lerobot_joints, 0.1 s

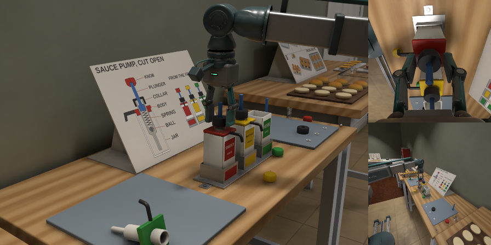R joints -18 96 113 113 0 -96 110, 698 214 156, 0 0 -100, 100 -2 0, 46. Torso joints 639. Base. Camera 225 993 425, 57 -77 -29, -80 -59 -1
{"j1.pos": -18.3, "j2.pos": 96.2, "j3.pos": 113.4, "j4.pos": 113.3, "j5.pos": -0.1, "j6.pos": -96.4, "j7.pos": 109.6, "grip.pos": 48, "t1.pos": 639.4, "forward.pos": 0.0, "left.pos": 0.0, "turn_left.pos": 0.0}

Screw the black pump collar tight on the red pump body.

{"j1.pos": -18.2, "j2.pos": 96.2, "j3.pos": 113.8, "j4.pos": 113.7, "j5.pos": 0.2, "j6.pos": -96.6, "j7.pos": 76.1, "grip.pos": 48, "t1.pos": 639.4, "forward.pos": 0.0, "left.pos": 0.0, "turn_left.pos": 0.0}
